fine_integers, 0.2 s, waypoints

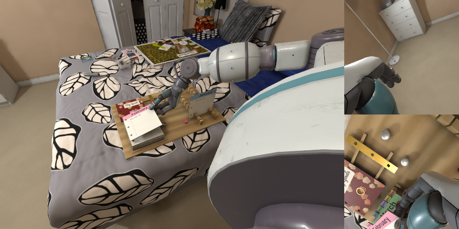R 550 -493 799, 53 81 -26, -15 -21 -97, 0, tips 22 48 153, 34 66 154, 9 67 154. L 788 338 1074, 0 0 -100, -100 0 0, 119, tips 22 14 152, 30 -130 154, 6 -130 154. Base. Head -60 45. Camera 202 -70 1298, 35 -61 -71, -87 -50 0
54973,-49340,79854,-17694,5419,-4023,0,2170,4828,15256,3397,6633,15411,944,6662,15391,78839,33804,107411,22215,-22213,2,11900,2154,1366,15190,2990,-12964,15358,580,-13013,15448,0,0,0,-10485,7843

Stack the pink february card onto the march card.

54870,-49168,79740,-17757,5468,-3972,0,2345,6414,14706,3216,5882,15124,844,5862,14891,78848,33827,107419,22217,-22216,1,11900,2154,1366,15191,2990,-12964,15358,580,-13013,15448,-12,-5,2,-10459,7851
